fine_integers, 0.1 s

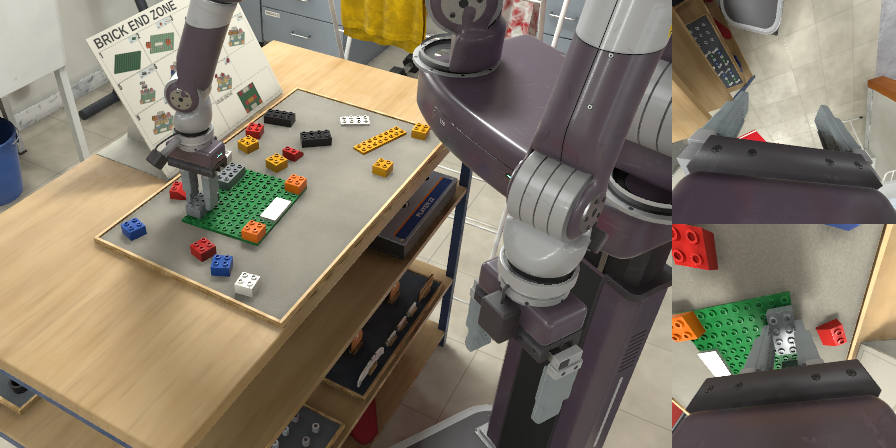R 397 -456 35, 0 1 -100, 58 -81 0, 30. L 317 265 259, 0 0 -100, 0 100 0, 94. Base. Camera 713 592 832, -39 -68 -62, -87 49 1
39700,-45583,3498,-29867,-9567,-83,3039,31662,26542,25912,-1,-31407,2,9400,0,0,0

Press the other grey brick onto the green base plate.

39683,-45567,3336,-29835,-9549,10,4639,31698,26521,25896,-1,-31410,4,9400,0,2,0
